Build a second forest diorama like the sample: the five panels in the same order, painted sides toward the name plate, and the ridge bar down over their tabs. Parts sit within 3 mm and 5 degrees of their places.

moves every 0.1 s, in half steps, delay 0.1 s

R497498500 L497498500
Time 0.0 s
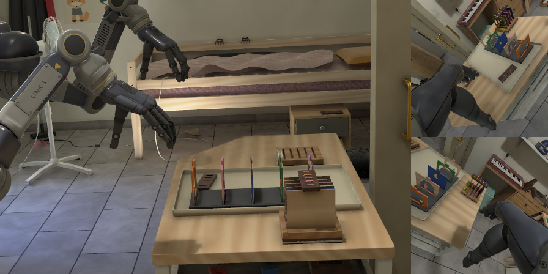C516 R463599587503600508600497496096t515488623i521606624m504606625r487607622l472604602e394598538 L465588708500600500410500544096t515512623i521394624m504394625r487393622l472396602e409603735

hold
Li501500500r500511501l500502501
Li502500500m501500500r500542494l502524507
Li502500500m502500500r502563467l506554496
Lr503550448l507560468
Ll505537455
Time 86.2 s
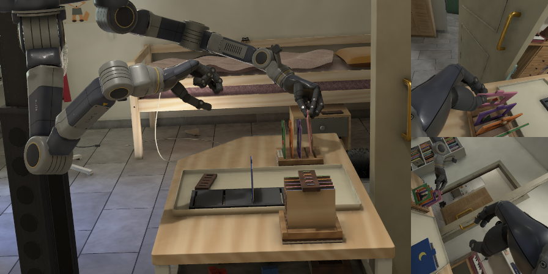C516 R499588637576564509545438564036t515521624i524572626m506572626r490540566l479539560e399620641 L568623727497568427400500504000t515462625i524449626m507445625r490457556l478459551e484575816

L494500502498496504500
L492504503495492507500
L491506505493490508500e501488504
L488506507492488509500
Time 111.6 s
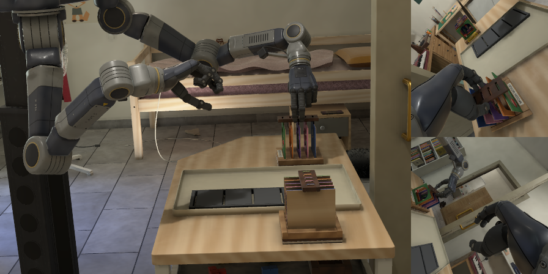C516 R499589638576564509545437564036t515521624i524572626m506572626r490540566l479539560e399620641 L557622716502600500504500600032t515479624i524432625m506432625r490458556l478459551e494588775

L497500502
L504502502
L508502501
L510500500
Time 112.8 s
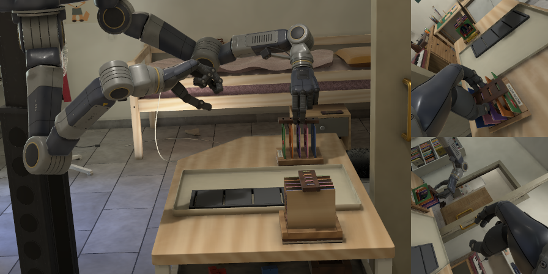C516 R499589638576564509545437564036t515521624i524572626m506572626r490540566l479539560e399620641 L558624716497600500504500600032t515479624i524432625m506432625r490458556l478459551e496585773

L496500501500498497500
L494504499499496496500t501491498i499503499m500504498
L494506499499498493500
L494504502
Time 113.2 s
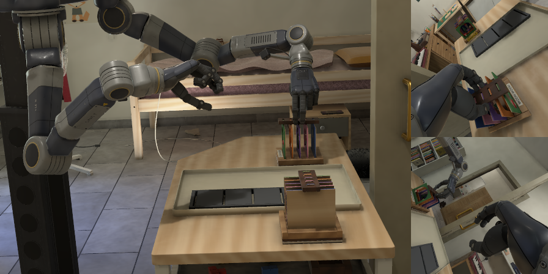C516 R499589638576564509545437564036t515521624i524572626m506572626r490540566l479539560e399620641 L558624716499600500503500600032t515479624i524432625m506432625r490458556l478459551e495587773

L496502501500500497500
hold
hold
hold
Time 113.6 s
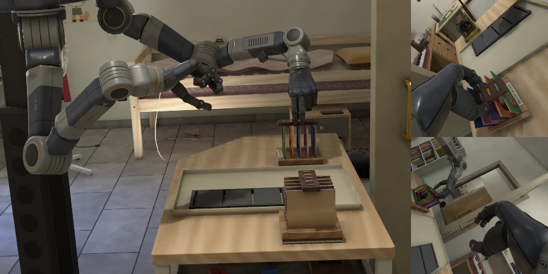C516 R499589638576564509545437564036t515521624i524572626m506572626r490540566l479539560e399620641 L558625716501600501503499600032t515479624i523432625m506432625r490458556l478459551e494588774

L498498501t500496500i500502500m500502500
L498496501t500500501i500500501m500501500
L498494501t500501500i500499500m500499500
L497492502t500502500i500497500m500497500
L496482501t500503499i500496499m500496499
L497470500t500507500i500491500m500491500r500501502l500501502
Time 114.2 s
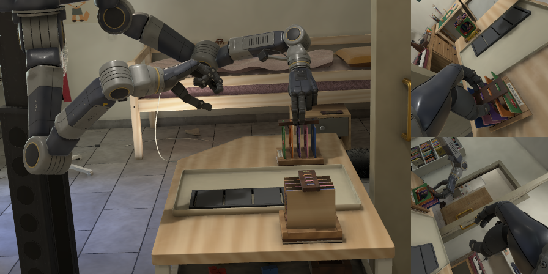C516 R499589638576564509545437564036t515521624i524572626m506572626r490540566l479539560e399620641 L558624716501600501503499600036t515481624i523430625m506430625r490458556l478459551e494588774

L497454502i500490500m500490500r500503503l500501504e509480505
L491442505r500501506l500501503e507480512
L471436512i500496500r500501504l501501505
L454436519
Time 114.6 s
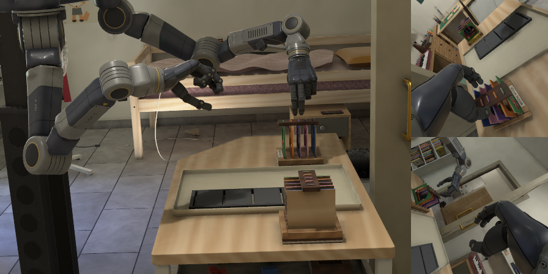C516 R499589638576564509545437564036t515521624i524572626m506572626r490540566l479539560e399620641 L557615716502600500503499600053t515487624i523420625m506420625r490460560l478460555e495585776

L445452523r500500502l501501504
L443468525r500500502l500500502
L453482522r500500502
L466488514r500500502
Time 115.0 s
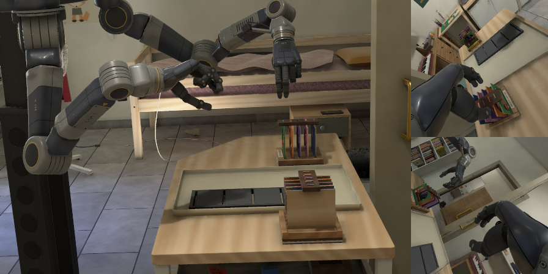C516 R499588638576564509545437564036t515521624i524572626m506572626r490540566l479539560e399620641 L545603722502600500503500600054t515488624i524418625m506419625r490460564l479461559e492590783

L481494508r500500502
hold
hold
hold
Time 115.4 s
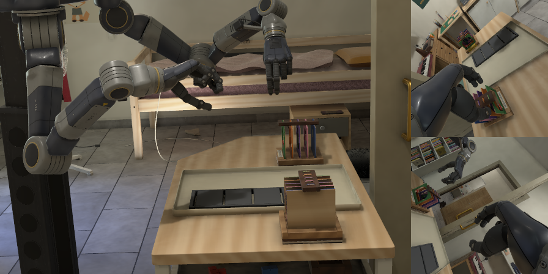C516 R499589638576564509545437564036t515521624i524572626m506572626r490540566l479539560e399620641 L542603723502600500503499600054t515488624i524418625m506419625r490460566l479461559e491591784

hold
hold
hold
hold
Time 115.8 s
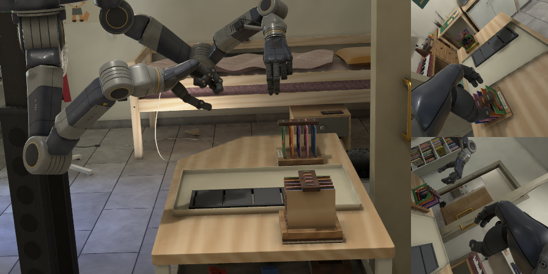C516 R499589638576564509545437564036t515521624i524572626m506572626r490540566l479539560e399620641 L542603723501600501503499600054t515488624i524418625m506419625r490460566l479461559e491591784

hold
hold
hold
hold
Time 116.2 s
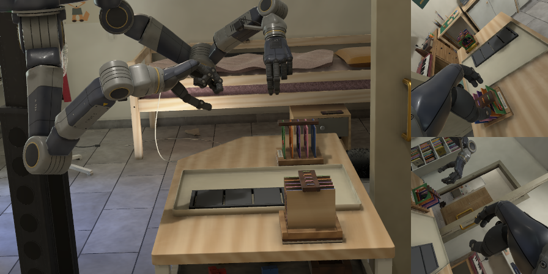C516 R499589638576564509545437564036t515521624i524572626m506572626r490540566l479539560e399620641 L542603723501600501503499600054t515488624i524418625m506419625r490460566l479461559e491591784

done
